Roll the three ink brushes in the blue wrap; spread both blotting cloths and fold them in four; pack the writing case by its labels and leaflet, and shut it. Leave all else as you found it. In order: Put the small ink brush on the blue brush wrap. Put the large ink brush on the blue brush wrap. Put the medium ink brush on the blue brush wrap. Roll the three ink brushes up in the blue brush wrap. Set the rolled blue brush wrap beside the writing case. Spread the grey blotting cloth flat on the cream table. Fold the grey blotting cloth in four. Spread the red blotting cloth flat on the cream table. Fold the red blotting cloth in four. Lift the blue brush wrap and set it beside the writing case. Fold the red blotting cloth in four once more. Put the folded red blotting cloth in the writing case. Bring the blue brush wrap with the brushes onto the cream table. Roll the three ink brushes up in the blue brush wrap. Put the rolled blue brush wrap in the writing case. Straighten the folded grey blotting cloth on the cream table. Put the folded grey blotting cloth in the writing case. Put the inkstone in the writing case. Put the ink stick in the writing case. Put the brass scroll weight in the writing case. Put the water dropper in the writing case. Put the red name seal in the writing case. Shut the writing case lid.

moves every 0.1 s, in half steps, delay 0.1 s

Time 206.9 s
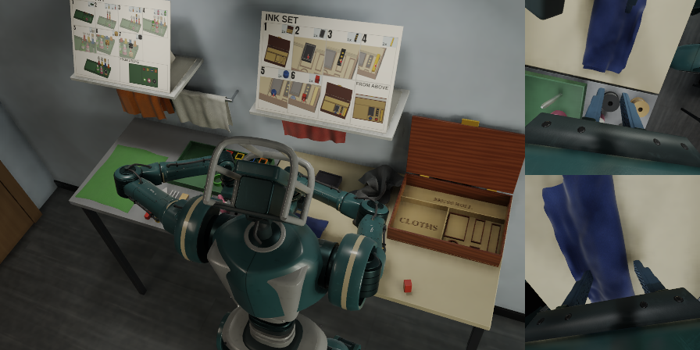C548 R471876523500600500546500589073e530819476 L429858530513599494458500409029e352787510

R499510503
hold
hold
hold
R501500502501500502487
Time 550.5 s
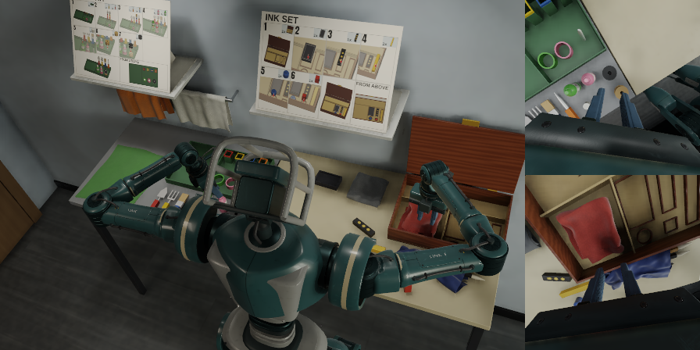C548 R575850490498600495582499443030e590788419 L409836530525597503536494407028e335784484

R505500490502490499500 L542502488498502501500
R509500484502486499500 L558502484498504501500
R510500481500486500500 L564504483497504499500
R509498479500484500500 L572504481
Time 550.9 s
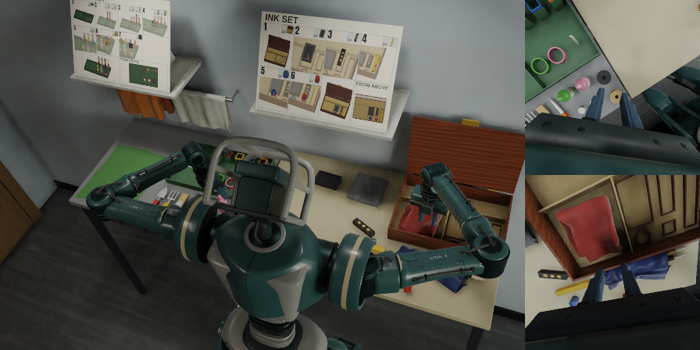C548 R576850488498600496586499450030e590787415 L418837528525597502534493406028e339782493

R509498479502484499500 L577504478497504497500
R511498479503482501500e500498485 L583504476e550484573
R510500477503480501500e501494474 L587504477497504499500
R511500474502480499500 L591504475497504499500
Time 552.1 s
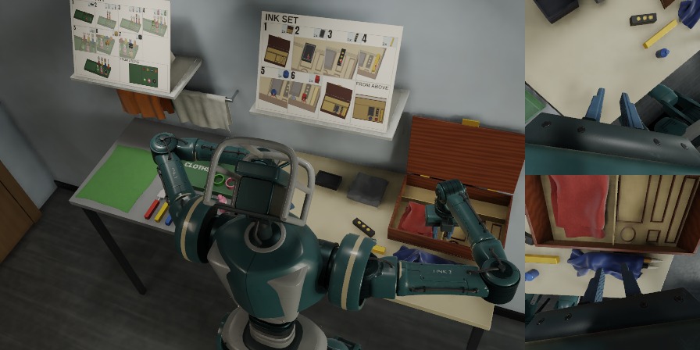C548 R583849472500600499599500490030e589785397 L474840511529596493524486404028e388777532

R509500475502480499500 L578508468499506496500
R508500476502478499500 L575508466498506494500
R506504476502478499500 L573510467498506494503e576506507
R505506474500480500500 L572512463497506497500
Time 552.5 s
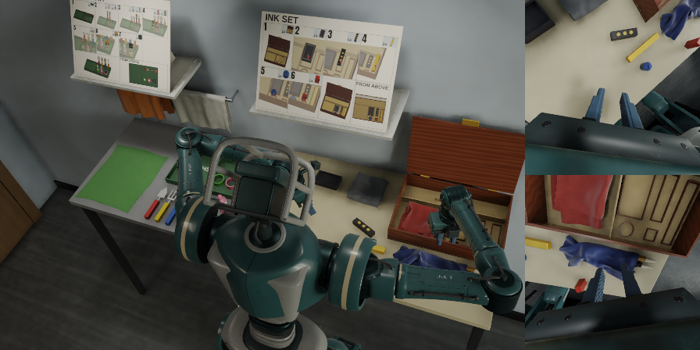C548 R585849467500600501600500505030e588785391 L490842505531595491521484403029e405779535

R504508473500480500500 L573512461497506497500
R506510472500478500500 L572512459498506494500
R504512471501476497500 L570514460498506494500
R504514473501476497500 L569518458498506494500
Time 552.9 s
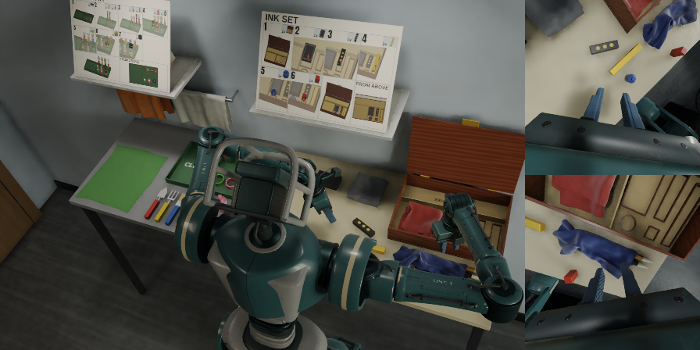C548 R586851461501600501597499523030e586784385 L507845495533594487515481403031e422782534

R504516473499478498500 L569518458498506494500e571516483
R504518473500478500500 L567518457500506494500e569516479
R502520473502478499500 L563520458500506494500e564518477
R502520473501478497500 L559522460498506494500e556518478
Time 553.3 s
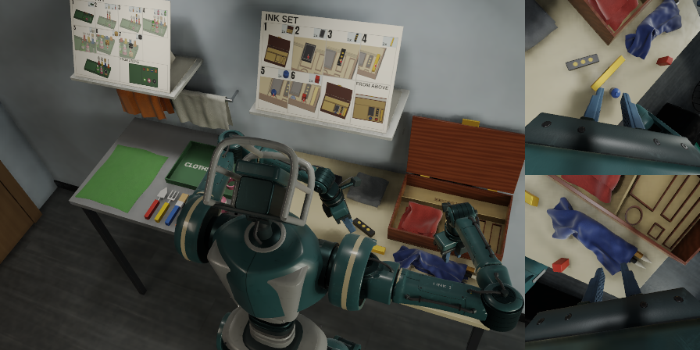C548 R587854456501600502593498537030e584783380 L520849487535592485511480403031e436786530

R503520475499480498497 L558520462498506494500
R502520478499482498500 L555520464499504496500
R503518480499484498500 L551518465499504496500
R501520480502486499500 L543522468
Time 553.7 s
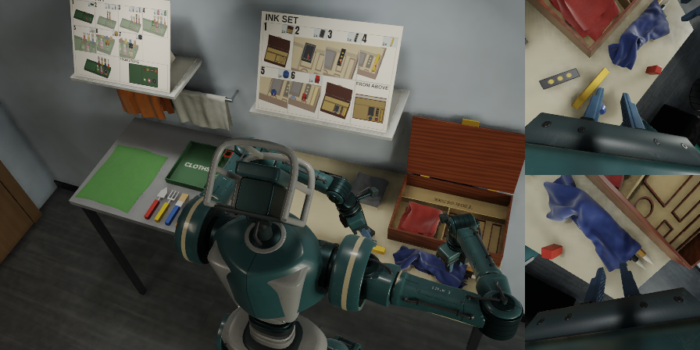C548 R587859451503600502587497550027e583783376 L532853479537591482507479403031e447790524

R502520482502488499500 L541522473
R500520485499490498500 L537526475
R501522487499492498500 L534528476
R499526487502492499500 L530530478
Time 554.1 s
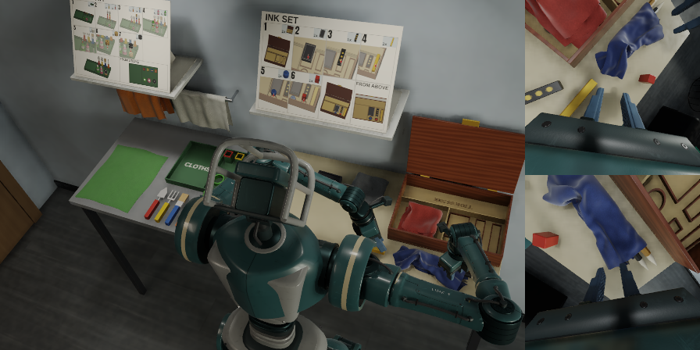C548 R587863447503600502582496557027e582783374 L540858474538591482505478403031e455794519

R499528487502494499500 L528532478
R500526489501494497500 L524532480
R501524491499494498500 L523530482
R500520494 L518524486
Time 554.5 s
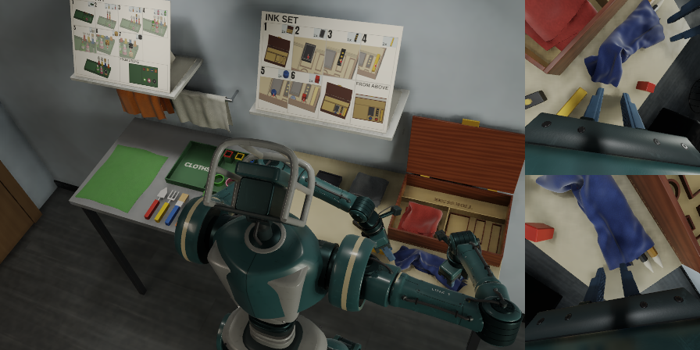C548 R587868444504600504579494561027e581782374 L546865469538591482506478403031e460799513

R500516496500496500500 L513518490
hold
R499502498
hold
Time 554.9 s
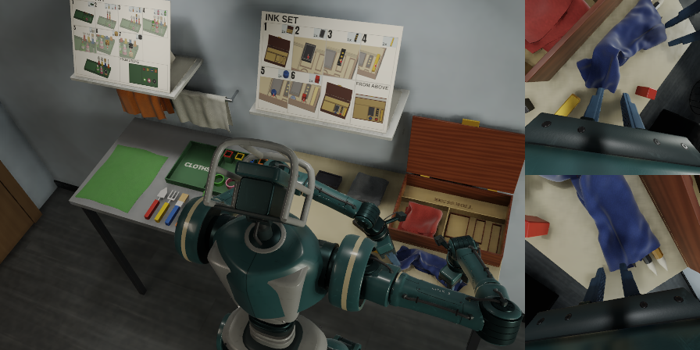C548 R587871444504600504578494563027e581782374 L548868467538591482506478403031e462801511

R500500500 L500500500
L500502500502502499500
R499504503 L504506499507510497500e508492493
R495506504 L507510495516518496500
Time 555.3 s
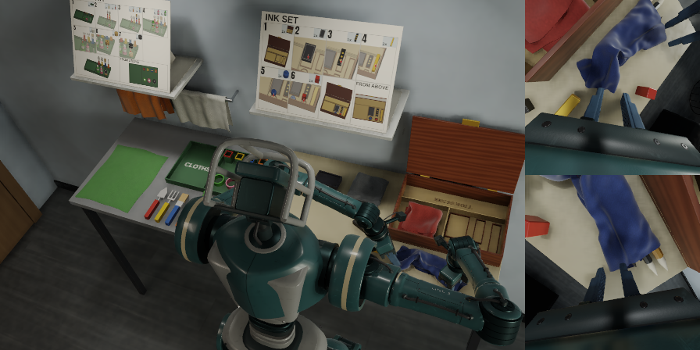C548 R587871444504600504578494563027e582782374 L548868468538591482504479402031e462800511

R493510503 L510516494519526495500
R493512503 L510520494522528496500
R493512505 L511520496522528496500
R495514504 L509520496520524496500
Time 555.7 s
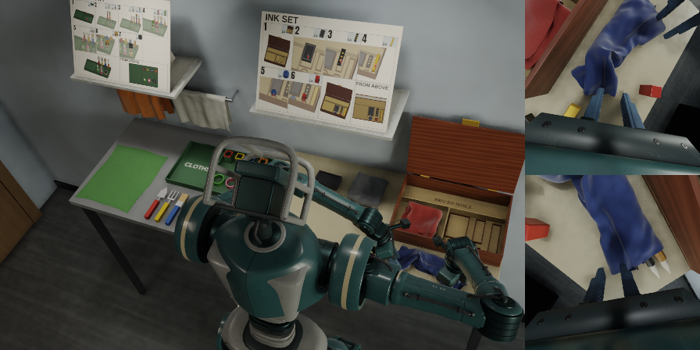C548 R586873444504600504578494563027e583782376 L550871466539592488486493401031e466799507

R498518501 L507522497516520496500e506518487
R500520500502500499500 L507522495512516497500e503528486
R500520500 L506520498508512499500e498524490
R500516500 L506514498504508499500e499518492
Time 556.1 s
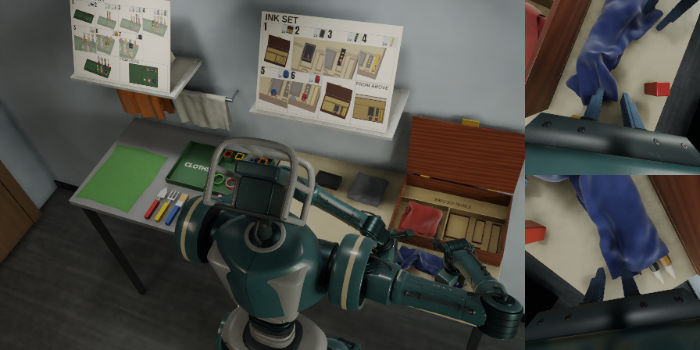C548 R585877445505600504578494563027e583783378 L551876465539592492472504404031e467803504

R500510500 L504510499e497512497
R500504500 L502504499502500499500e497504499
hold
L500500500
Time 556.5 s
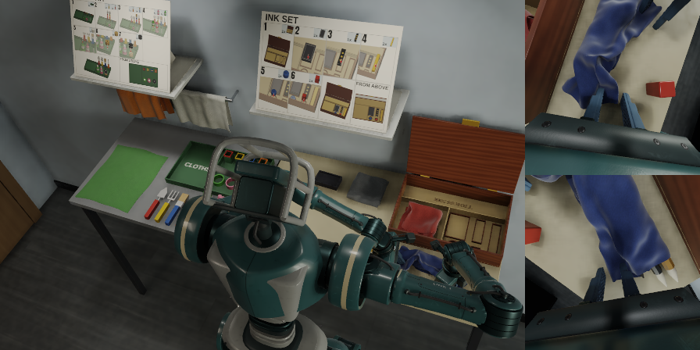C548 R585878445505600504578494563027e583784378 L552877465540592493470506405031e467805503

R500502500500502500495 L500500500500500500494
R501502502 L501500502
R503502503502500499491 L501500504500500500487e494512500
L502500506
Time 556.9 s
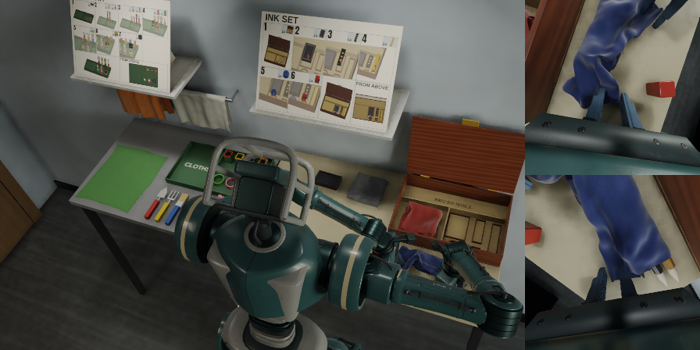C548 R585879445505600504578494562018e584784378 L552877465540592493470506405021e466806503

R503502503500500500494 L502500506498500501494
R505502502 L503500507
R506500504500500500495 L502500506500500500494
R503500503500500500495 L502500506500500500494
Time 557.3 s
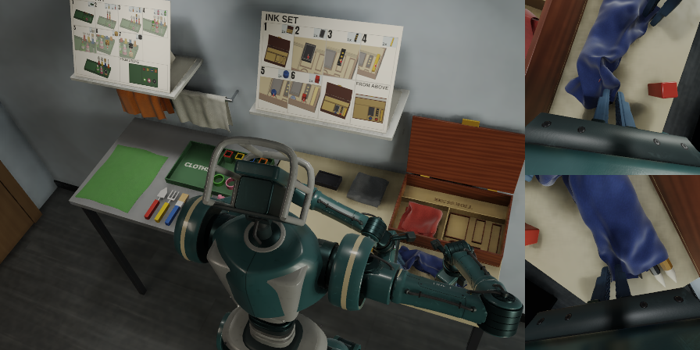C548 R586878445505600505578493562007e584784379 L553877467539592493470505405009e466807503

R503502501 L502500506
R503504503 L502500506
L501500504
R503502501
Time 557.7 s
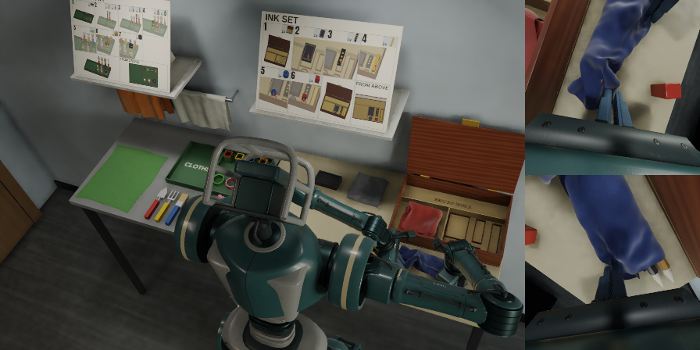C548 R587878446505600504578493562002e584784379 L553877468539592492470505405006e466806504

L501500502
hold
hold
hold
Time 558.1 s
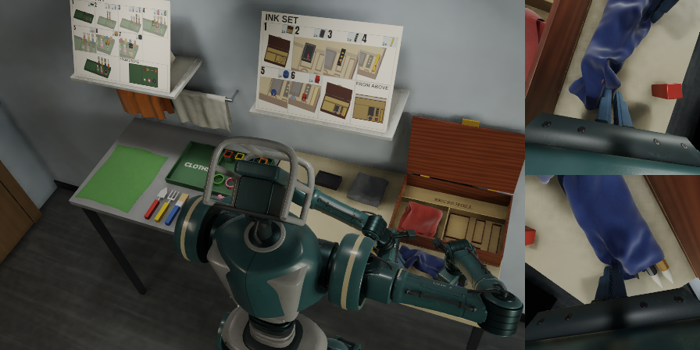C548 R587878446505600505578493562002e584784379 L553877468539592493470505405006e466806504

R503494503500496500500 L499496503
R504488505500494500500 L500490504500502500500
R507482508500492500500 L500484504
R506476510501490502500 L500480504497504499500
R509474512499488503500 L498478507497504499500
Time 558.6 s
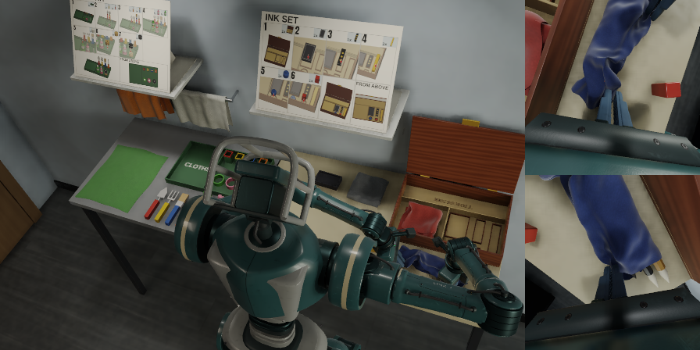C548 R588876447504600505575494566002e584783379 L553875469539592492469505405004e465805505

R509474512499488503500 L498478507497504499495
R509474512501488502500 L498478507
R509474512501488502500 L499476509500504500500
R510476513500486500500 L497476510500504500500
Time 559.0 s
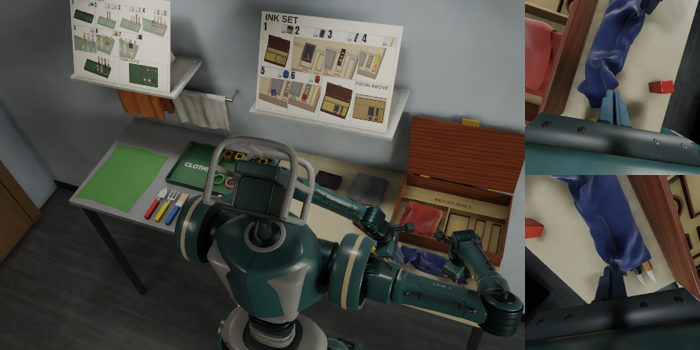C548 R590870450502600505569495572002e584783379 L552870470540591490466504406002e464803508

R511476517500486500500 L498476511500504500500
R511474517501484502500 L498474516
R512472519501484502500 L498472518499504498500
R512472519501484502500 L498472518499504498500
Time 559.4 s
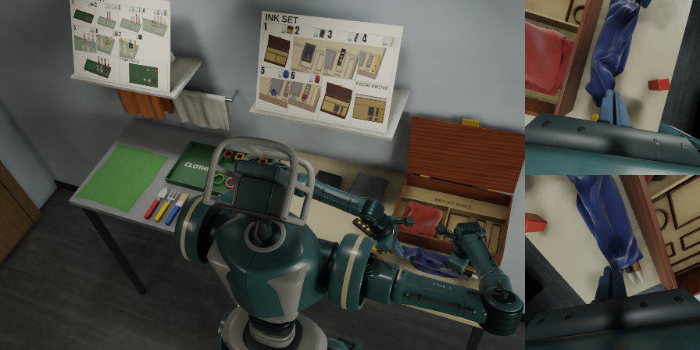C548 R592865453501600505561495579002e584783380 L552865473540591489464504407002e462801510

R512472521501484502500 L500474517500504500500
R510474520503484501500 L500474517500504500500
R509478518502486499500 L500476515
R508484514500490500500 L499482513499502498500
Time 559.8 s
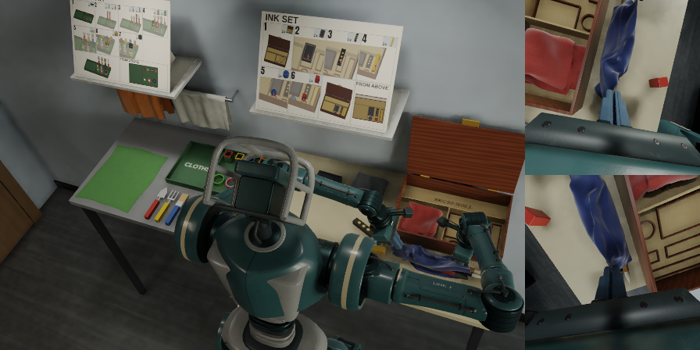C548 R594859457499600506552495585002e585783382 L552859477540591487461504408002e461798512

R506488510500492500500 L499488509e500490504
Le498488505
L501498502
hold
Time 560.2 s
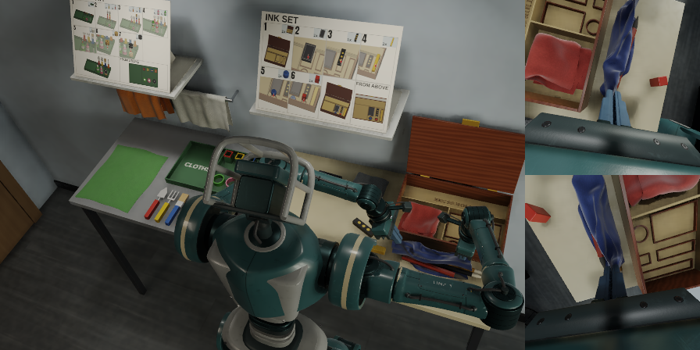C548 R595857459499600506547495588002e585784383 L552857478540590487461504408002e460796513

hold
hold
hold
hold
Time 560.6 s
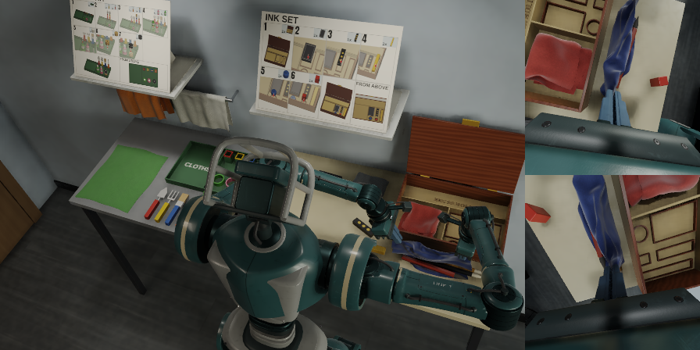C548 R595857459499600507548495588002e585784383 L552857478540590487461504408002e460796513

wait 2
R501494502 L501494502
R503488503501498502500 L501488504
R504484505 L502484506
R504482505501498502500 L500482506
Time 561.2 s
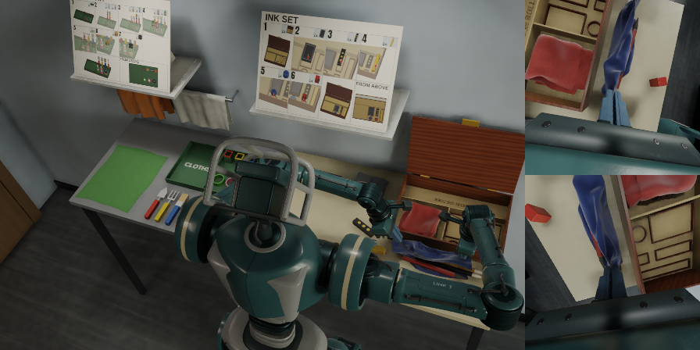C548 R596855460498600507547495588002e585784383 L552855479540590487461504408002e460796514

R503480507501498502500 L501480508
R503478507501496502500 L503476507
R503476507501496502500 L503476507
R505476507501496502500 L503476507
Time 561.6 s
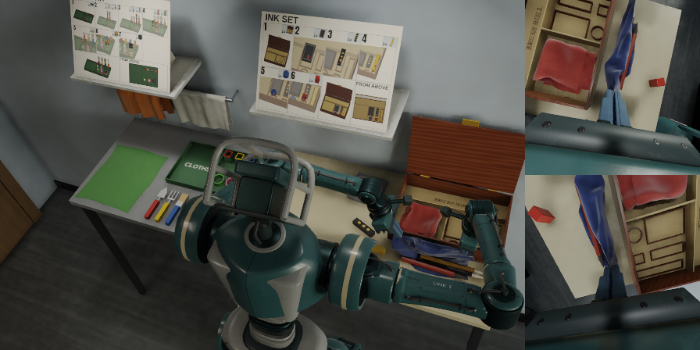C548 R597851461497600507545495589002e586784383 L553850480540590487461504408002e460793514

R505476507 L502476510
R506476509501498502500 L502476510
R503478507501498502500 L504478509
R503478507501496502500 L503478507
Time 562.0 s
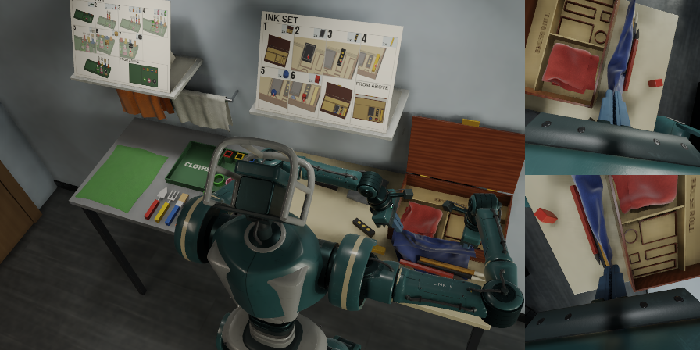C548 R598846463495600508544495590002e586783384 L553846482540590487461504408002e460791515

R505480507 L502480506
R505484507501498502500 L500484506
R501490504 L502488506
R501492502 L501490504
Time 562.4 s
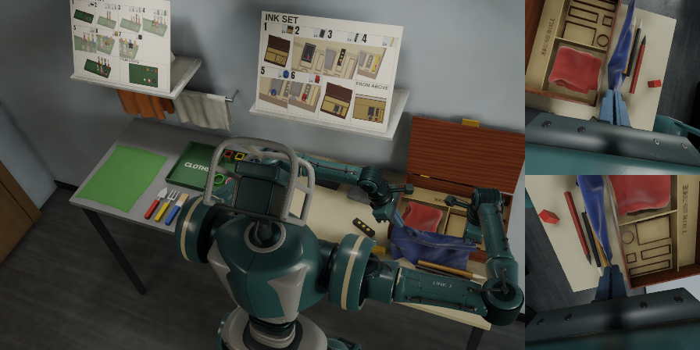C548 R598842464494599508542495591002e586783385 L553842484540591487461504408002e460790515

R501494502502498499500
hold
R500500500500500500500
hold
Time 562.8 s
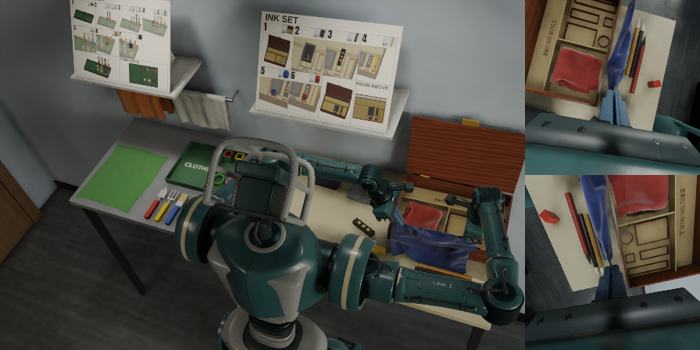C548 R598842464494599509541495591002e586783385 L554841484540591487461504408002e460789515

hold
hold
hold
hold
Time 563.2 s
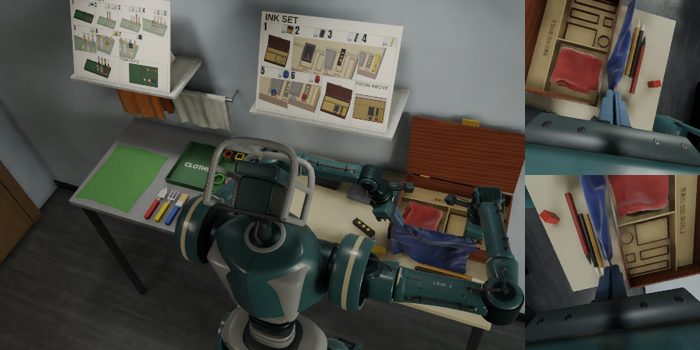C548 R598842464494599508542495591002e586783385 L554841484540591487461504408002e460789515

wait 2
R500498500 L500498500
R500484500 L500484500503500501500
R503468501502500499500 L499468503
R502456499501500497500 L499456503503500501500
R502450499501500497500 L497450503503500501500
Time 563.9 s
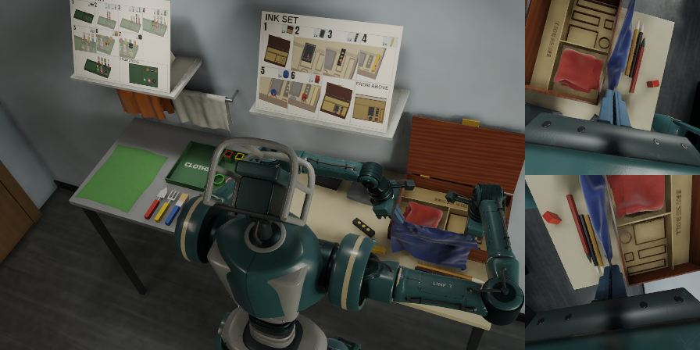C548 R599835464495599509542494591002e586783385 L553835484540591488461505408002e460786515

R501446502501500497500e500496500 L497446503503500503500e502462499
R503448503501500497500e501494504 L497448503503498503500e502460499
R503456503501500497500e501494504 L498454505503498501500
R501464504502500499500e501496502 L495464504503500501500
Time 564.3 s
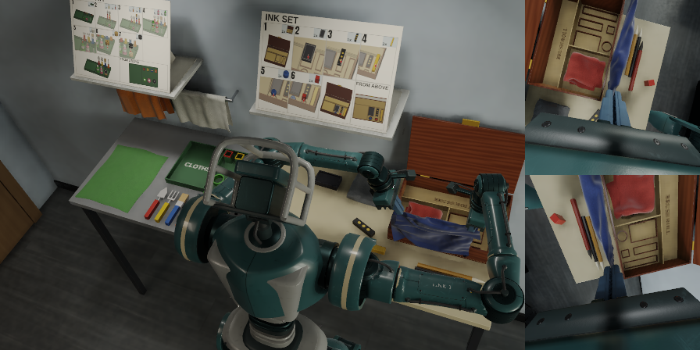C548 R599825464497599510542492591002e586782386 L553825485539592490462506408002e460779515

R496474506504500499500e501498502 L490474508504500499500
R488480509504500499500e501498502 L483480511504498499500
R477486513504500499500e501498504 L473484519504498499500
R468486521504500499500e503498507 L464486523504498499500
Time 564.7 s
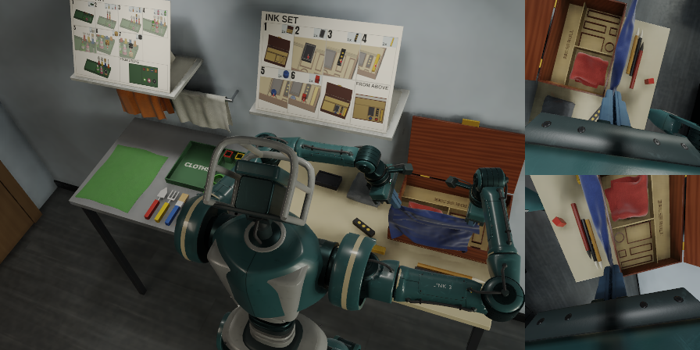C548 R597821466498599513541489590002e586781386 L549821487539592493462509408002e457776518

R457486528506500498500e501500514 L455488528506498498500
R448486531506502498500e503498518 L446488532506498498500
R438490535506502498500e505498524 L438490535506498498500
R434490539507500497500e505496530 L434490539506498498500
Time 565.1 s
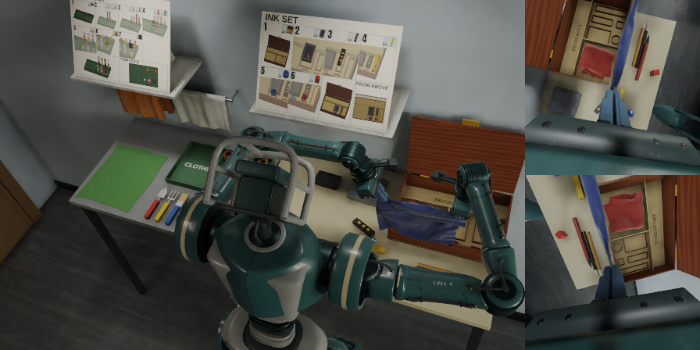C548 R586818473500599517542485589002e588781390 L539818494542591497464514408002e446774525

R428492541507500497500e506496538 L431492542506496498500
R427492544507500497500e507490545 L429490543506496498500
R423492545506500498500e510492552 L426492542506498500500
R423492545506500498500 L425494544506498500500
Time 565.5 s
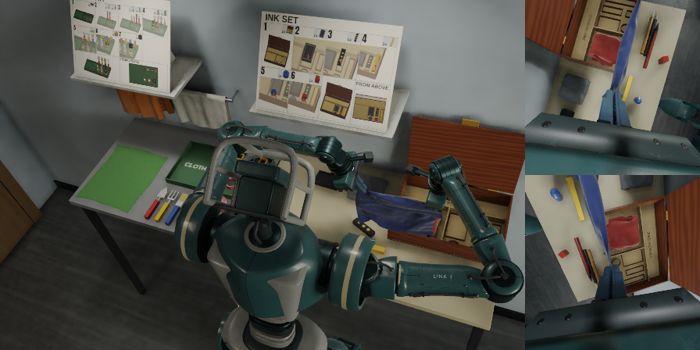C548 R571816482502598522542480589002e589779399 L524816503543590502466518408002e431773531

R425496544507500497500 L428496545506496498500
R428496545507500497500 L429496545506496498500
R431498544507500497500 L431498544507498497500
R436498544507500497500 L435500543507498497500
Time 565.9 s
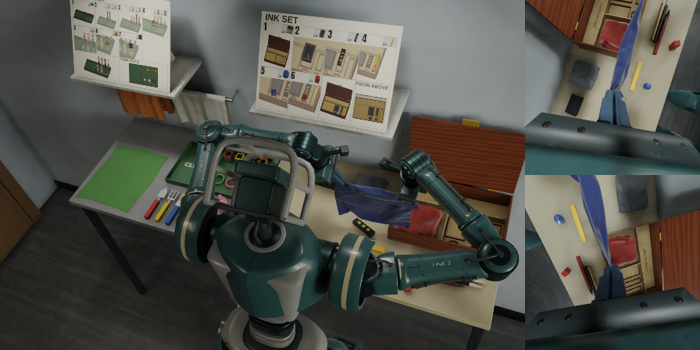C548 R556815491504596526541474587002e590778413 L509815512545589507469523408002e414774534

R439500543507500497500 L439500543506496498500
R440500545507500497500 L442500544506496500500e428500498
R439502547506500498500 L442502549506498500500e429500493
R439502552507502497500 L439502552506498498500
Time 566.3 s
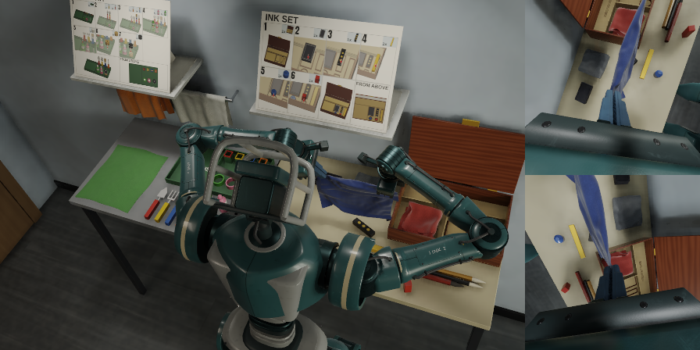C548 R543816501507595531541469586002e588777428 L496815521546588512471528408002e398775534

R438502556507502497500e477492578 L436504555507496497500
R437504559507500497500e470488578 L437504559507496497500
R438504561507500497500 L440504560507496497500
R440506562507500497500 L440506562507496497500
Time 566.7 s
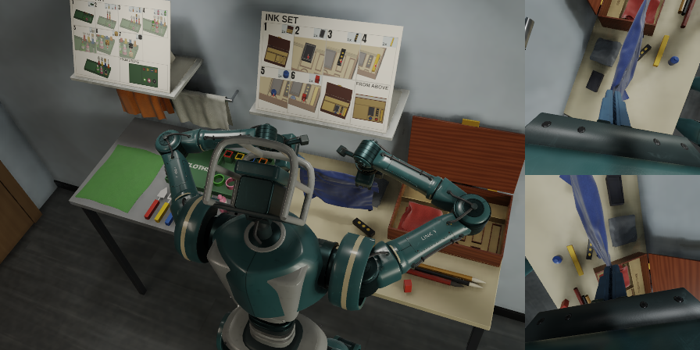C548 R530816513509593535541464584002e582776445 L483816533548586517474533409002e382777530

R442506561507500497500 L442506561507496497500
R446506560507500497500 L444506560507496497500
R450506558507500497500 L450506558507498497500
R453508555508500499500 L453508557506498498500
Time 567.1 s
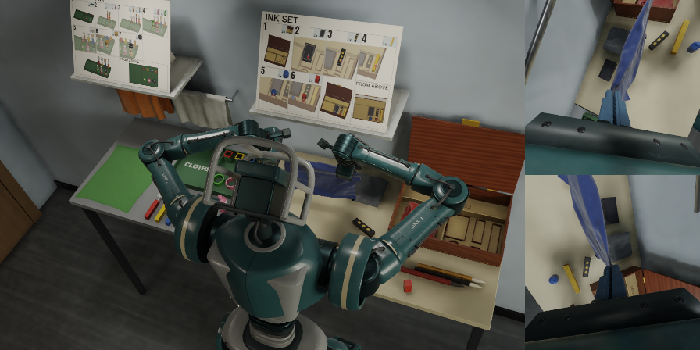C548 R518818525511591540540459582002e573776459 L471817546549584523477538411002e370780525

R458508551508500499500 L458508553506496498500
R463508549507500497500 L463508549506496498500
R472510543506500498500 L471510541506498498500
R478512537506500498500 L478512537506498498500e483502489
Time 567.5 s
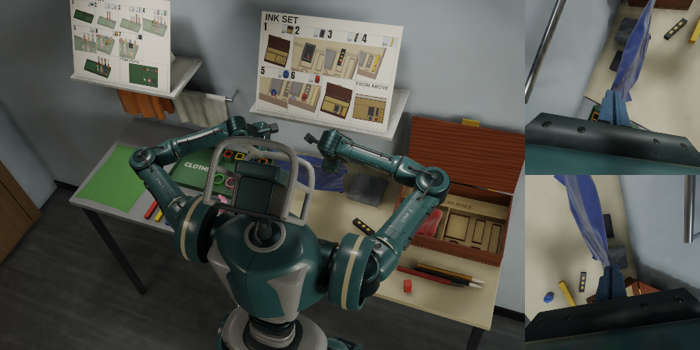C548 R511820535513589544539455580002e565777467 L464819556550582527479542412002e364782521

R485514532506500498500 L483514534e486502492
R488518528506500498500 L488520530504498499500e494502496
R491526527 L491526527503498497500
R493528526504502499500 L492528524504498499500
